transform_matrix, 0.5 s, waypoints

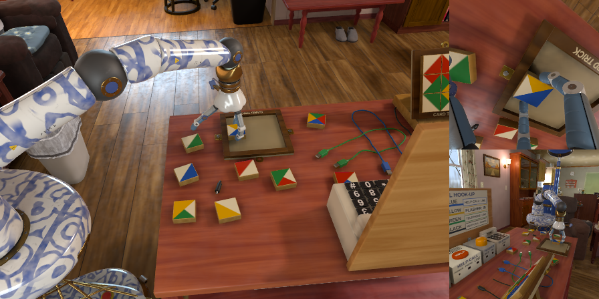R 509 465 811, -1 0 -100, 98 18 -1, 109, tips 0 -112 126, 34 18 149, -33 18 149. Base. Camera 598 -259 1426, -11 71 -69, 99 11 -4
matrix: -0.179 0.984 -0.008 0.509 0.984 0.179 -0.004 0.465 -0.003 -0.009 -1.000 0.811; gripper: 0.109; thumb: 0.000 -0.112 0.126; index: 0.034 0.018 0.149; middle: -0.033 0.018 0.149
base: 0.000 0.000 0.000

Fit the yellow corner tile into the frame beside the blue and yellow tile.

matrix: -0.179 0.984 -0.009 0.509 0.984 0.179 -0.005 0.465 -0.004 -0.010 -1.000 0.811; gripper: 0.128; thumb: 0.000 -0.111 0.127; index: 0.045 0.025 0.148; middle: -0.045 0.026 0.148
